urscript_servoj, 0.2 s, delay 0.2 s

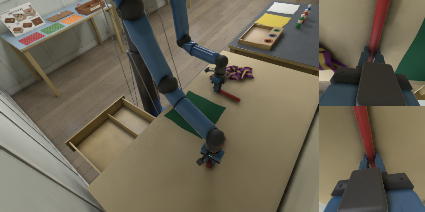R joints 24 30 50 0 -80 -106, 555 -423 816, 0 0 -100, 99 -13 0, 22. L joints -21 1 92 0 -92 4, 416 88 817, 0 0 -100, -28 -96 0, 22. Torso joints 763. Base. Camera 631 -836 1698, -42 53 -74, 85 50 -13
servoj([0.4113, 0.5181, 0.8813, -0.0015, -1.3988, -1.8550]) # right
rq_move(194) # right
servoj([-0.3621, 0.0095, 1.6004, -0.0001, -1.6089, 0.0771]) # left
rq_move(194) # left
set_torso([0.763])
set_base([0.000, 0.000, 0.0000])

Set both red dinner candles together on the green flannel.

servoj([0.4102, 0.5203, 0.8706, -0.0001, -1.3914, -1.8541]) # right
rq_move(219) # right
servoj([-0.3620, 0.0102, 1.5921, -0.0002, -1.6007, 0.0769]) # left
rq_move(221) # left
set_torso([0.771])
